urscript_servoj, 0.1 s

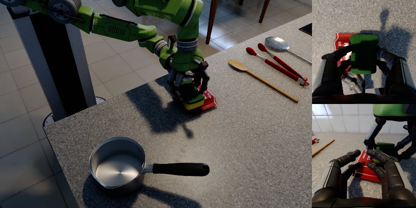R joints -55 40 17 18 75 55 -4, 644 289 57, 98 12 -17, 13 -99 2, 13, tips 18 -15 146, 18 14 147, -18 15 147, -18 -14 147. L joints 4 29 50 25 38 -111 115, 696 226 55, 23 -3 -97, -14 -99 0, 47, tips 18 31 147, 18 -32 147, -18 -33 147, -18 32 147. Torso joints 729. Camera 1124 -189 601, -58 39 -72, 56 83 1
servoj([-0.9632, 0.7009, 0.2904, 0.3165, 1.3044, 0.9602, -0.0695]) # right
rq_move(228) # right
set_thumb([0.018, -0.015, 0.146]) # right
set_index([0.018, 0.014, 0.147]) # right
set_middle([-0.018, 0.015, 0.147]) # right
set_ring([-0.018, -0.014, 0.147]) # right
servoj([0.0625, 0.5038, 0.8809, 0.4303, 0.6704, -1.9334, 2.0033]) # left
rq_move(160) # left
set_thumb([0.018, 0.031, 0.147]) # left
set_index([0.018, -0.032, 0.147]) # left
set_middle([-0.018, -0.033, 0.147]) # left
set_ring([-0.018, 0.032, 0.147]) # left
set_torso([0.729])

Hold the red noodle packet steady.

servoj([-0.9625, 0.7067, 0.2830, 0.3134, 1.3048, 0.9589, -0.0664]) # right
set_ring([-0.018, -0.015, 0.147]) # right
servoj([0.0726, 0.5145, 0.8690, 0.4268, 0.6682, -1.9268, 1.9901]) # left
rq_move(190) # left
set_thumb([0.018, 0.027, 0.146]) # left
set_index([0.018, -0.027, 0.147]) # left
set_middle([-0.018, -0.028, 0.146]) # left
set_ring([-0.018, 0.027, 0.146]) # left
